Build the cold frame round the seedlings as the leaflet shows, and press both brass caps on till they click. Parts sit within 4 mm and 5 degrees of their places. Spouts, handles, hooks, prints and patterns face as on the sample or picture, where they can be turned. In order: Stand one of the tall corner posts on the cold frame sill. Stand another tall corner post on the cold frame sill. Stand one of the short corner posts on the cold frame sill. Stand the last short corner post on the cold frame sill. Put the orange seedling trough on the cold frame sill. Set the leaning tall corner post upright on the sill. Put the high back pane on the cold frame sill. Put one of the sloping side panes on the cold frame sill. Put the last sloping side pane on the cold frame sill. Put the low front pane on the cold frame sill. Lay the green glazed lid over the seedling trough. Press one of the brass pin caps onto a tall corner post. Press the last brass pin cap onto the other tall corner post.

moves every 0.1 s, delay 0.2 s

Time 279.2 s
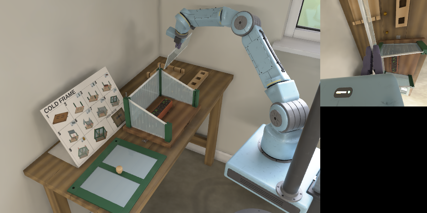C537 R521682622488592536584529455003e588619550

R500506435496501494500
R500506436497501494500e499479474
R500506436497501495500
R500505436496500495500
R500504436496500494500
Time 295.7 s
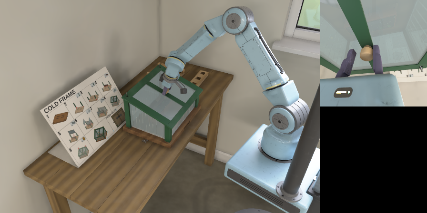C537 R501710557473595515450500413044e572606527

R502476508500500500489
R507480526
R511489542
R514496553
R516499557
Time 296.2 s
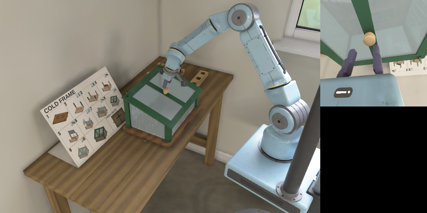C537 R503700563473595515450500413033e579604530

R517500560
R517501559499500499500e514523532
R516501558e513526531
R517501558
R517500558
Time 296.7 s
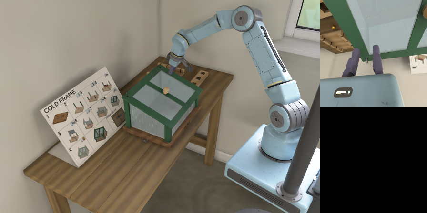C537 R512700594474596514451499413033e586616547

R517500559
R516500557500500499500
R516507555
R513520548
R509534536
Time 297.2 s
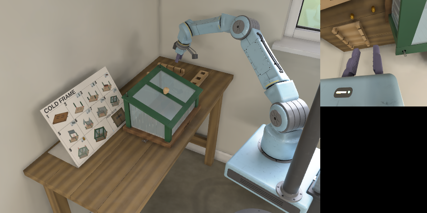C537 R521700622475596513451499413033e588630557

R504544519
R501547508
R500543503
R499539501
R499538500
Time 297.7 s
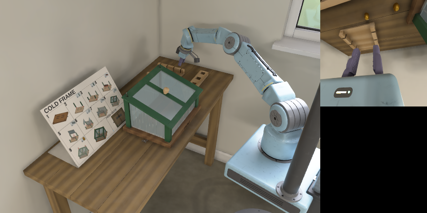C537 R525718638475596513451499413033e585652566

R499538501
R499538501
R499532500
R499523500
R499513501
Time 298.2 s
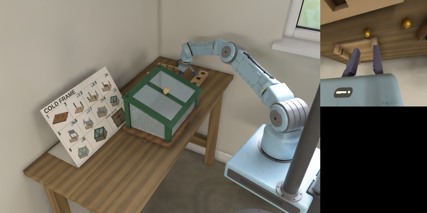C537 R525739638475596514451500413033e583665568

hold
R500501500
hold
hold
hold
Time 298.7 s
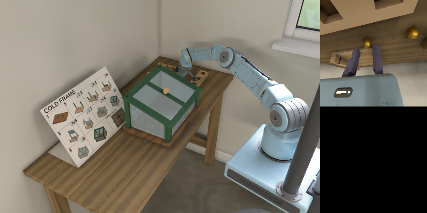C537 R525746639475596514450500413033e582670568

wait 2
R499505502
R499511504
R498515505499500499500
R499513505
R499510503
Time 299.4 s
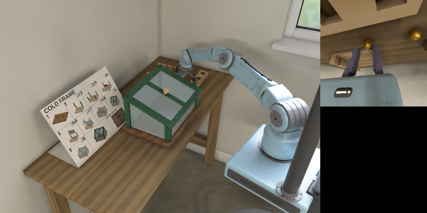C537 R525749639475596514450500413033e581673568

R500505502500500500467
R500502501
hold
hold
hold
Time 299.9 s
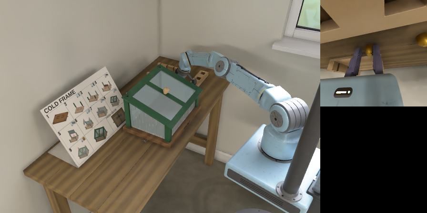C537 R524753641476596513451499413023e578682567

hold
R500499500
R501493500
R502485499
R503471498
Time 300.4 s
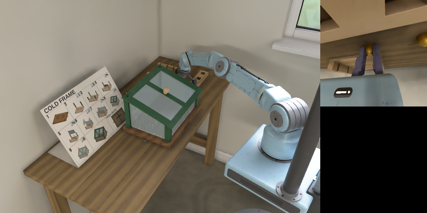C537 R524753641476596513451499413017e578682567

R501459496
R494450489500497500500e508455498
R485448481500494500500e504455494
R479448476500493500500e499458491
R475449473500492500500
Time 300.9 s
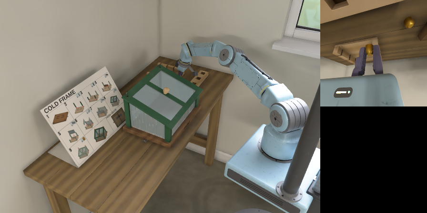C537 R524736639476596513452500412017e582664568

R475451471500492500500
R474451470499491500500
R474452469499491500500
R473453469500491500500
R473454468500491500500
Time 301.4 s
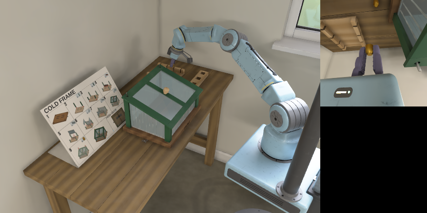C537 R511708624474596509465500406017e579643561

R474459470500491500500
R478482476500493500500
R485507484500495500500
R493519493
R498516498
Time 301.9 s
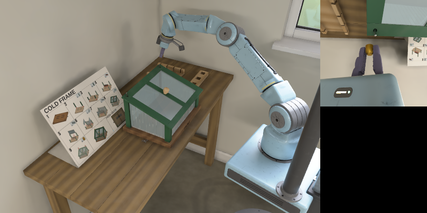C537 R497688607473596505481500402017e572633552

R500511499
R500507500
hold
hold
hold
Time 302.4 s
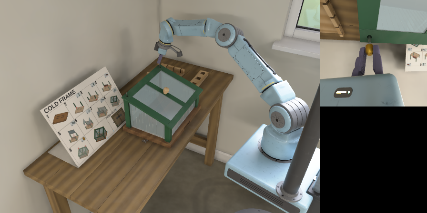C537 R495695606473596505483500402017e572634552

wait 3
R500502500499499500500
R499504500
R499506500
R500506500
R501506500
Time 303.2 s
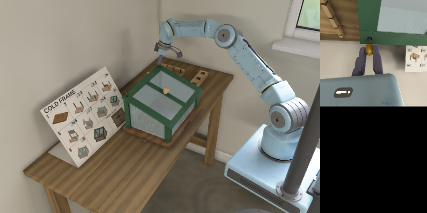C537 R495696606473596503483499401017e572635553

R500505500
R500504500
hold
R500501500
hold
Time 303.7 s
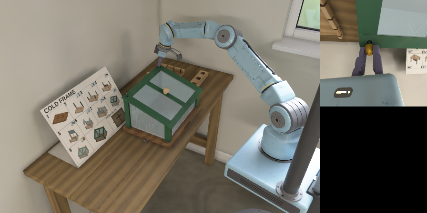C537 R495699606472596504483499401017e572636553

hold
R500504500
R500507500
R500511500
R500513500
R500514500
R500515500
hold
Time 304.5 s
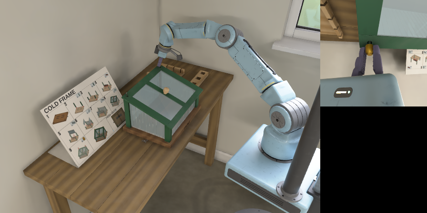C537 R495699606472596505483500401017e572636553

hold
hold
R500508500
R500506500
R500503500
R500500500
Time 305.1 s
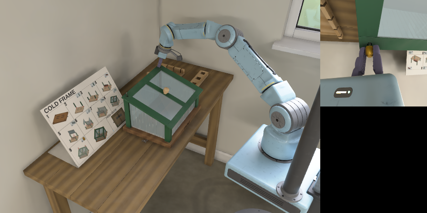C537 R495700606472596505483500401017e572636554

hold
R500500500500500499516
hold
hold
hold
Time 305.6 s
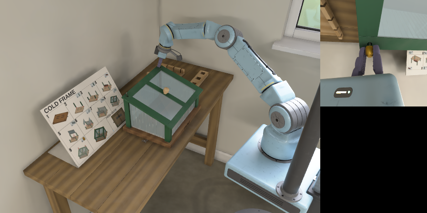C537 R495700606473596504483500401017e572637553

hold
hold
R500497499
R499493497
R499487497
R502482499500499500500
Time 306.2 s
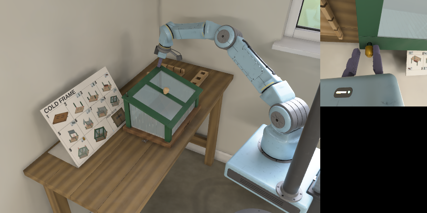C537 R495700606473596504483499401033e572636553

R514481507500492500500
R528485515500484500500
R540493522499477501500
R543501523499475501500
R535519519500480500500e524515519
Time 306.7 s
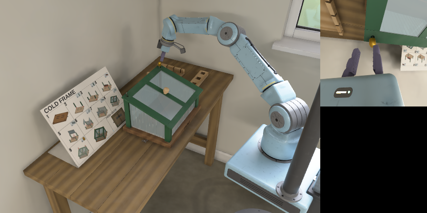C537 R503691610473596500500500400033e579634556

R523537513500486500500e517520517
R511546506e509520513
R504546502500498500500
R500542500
R500540500
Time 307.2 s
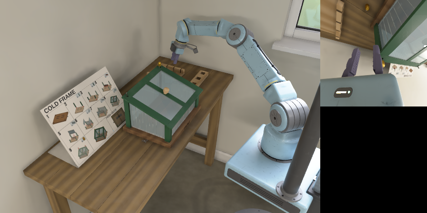C537 R517704617473596492526499403033e587641563

R500538500
R500537500
R500537500
R500538500
R500537500
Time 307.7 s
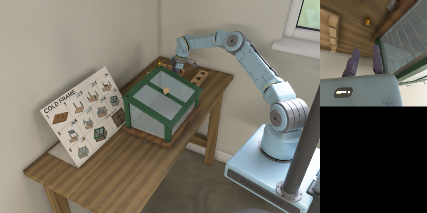C537 R517725617473596492526499404033e586651566

R500535500
R500527500
R500518500
R500507500
hold
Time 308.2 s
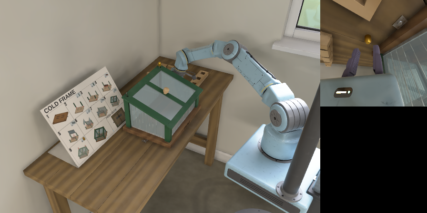C537 R517744617473596492526499404033e585663568

hold
hold
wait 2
R498506500
R495511501
R494515501
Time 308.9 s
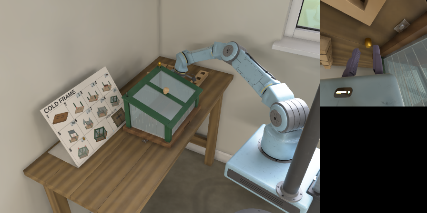C537 R517747617473596492526500403033e584664569

R495513501
R497510501
R498505501501500500467
hold
hold
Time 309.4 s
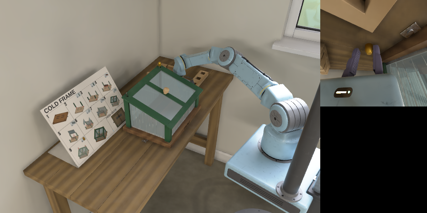C537 R514753617473596493526500404033e581670568

hold
hold
hold
hold
R501494501
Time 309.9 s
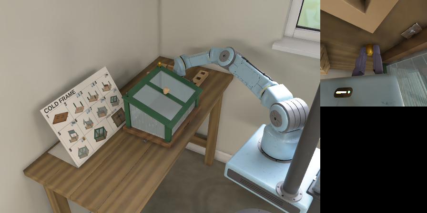C537 R514753617473596493526500404016e581670568

R502485501
R504470501
R504457501e511472500
R503445501e510466497
R501439500
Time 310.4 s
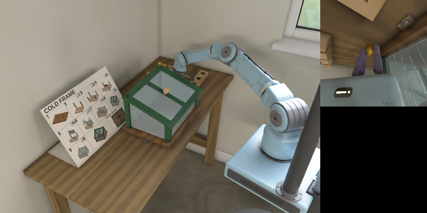C537 R515744618473596493526501404016e582665568

R500437499
R500437499499500500500
R499437499
R497437497500501500500
R490444486500504500500
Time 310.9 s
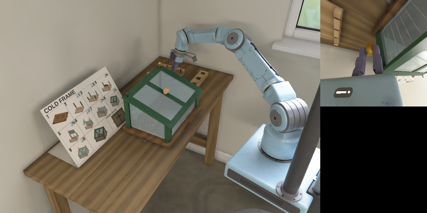C537 R516707618473596493526500403016e585643563

R482455475499508500500
R472472462500513500500
R466491454500516500500e492472479
R462499449500518500500e488476477
R463500450500518500500
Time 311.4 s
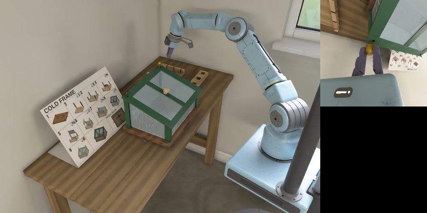C537 R506687605472596497512500401016e583629555

R463500450500517500500
R463500450500517500500
R463500450500518500500
R463500449500518500500
R463500449500518500500
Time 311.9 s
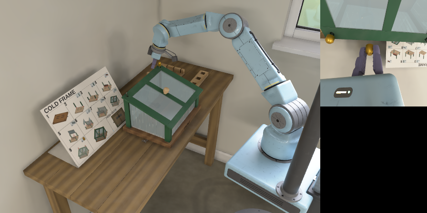C537 R486687578473596505479500402016e573619541

R463500451500518500500
R463499450500518500500
R465500452500517500500
R469505458500514500500
R475511466500512500500e477513480
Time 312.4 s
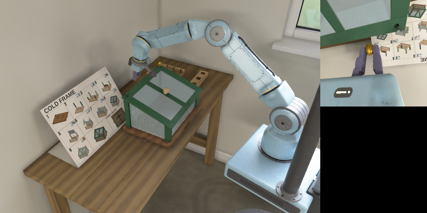C537 R466687551476596514448499414016e555617522

R486515481500507500500e487510491
R496515493
R500512500
R500507501
hold
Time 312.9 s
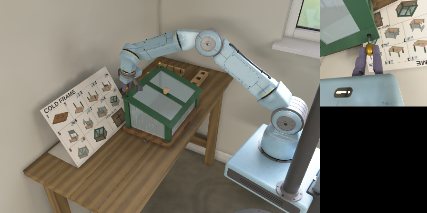C537 R457694539479596517437499423016e545622513

hold
R500500500
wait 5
R499502500500501500500
R499504501
R499506501
R499506500500500499500
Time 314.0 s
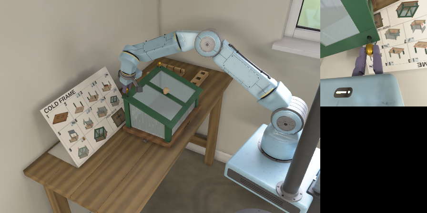C537 R457696539479596517436499423016e544623514

R500506500
R500505500500500500500
R500503500
R500502499
hold
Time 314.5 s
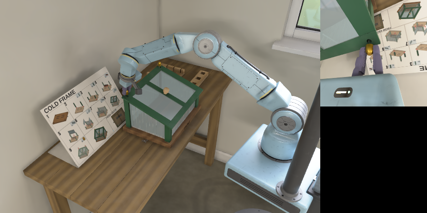C537 R456698539479596517436500423016e543624514

R500501500
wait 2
R500504500
R500508500
R500511500
R500514500
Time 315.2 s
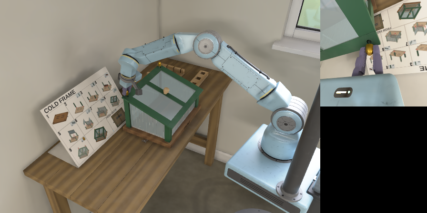C537 R456699539479596517436500423016e543624514

R500515500
R500516500
hold
hold
hold
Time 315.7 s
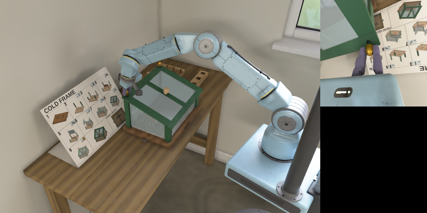C537 R456699539478596518436500423016e543624514

R500511500
R500508500
R499504500
R499501500
hold
R500501500500500500517
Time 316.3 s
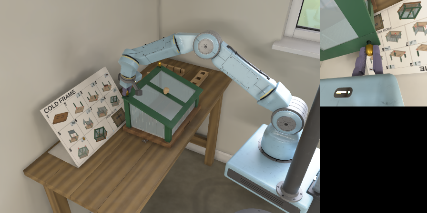C537 R456699539479596517436500423016e543625514

hold
hold
hold
hold
hold
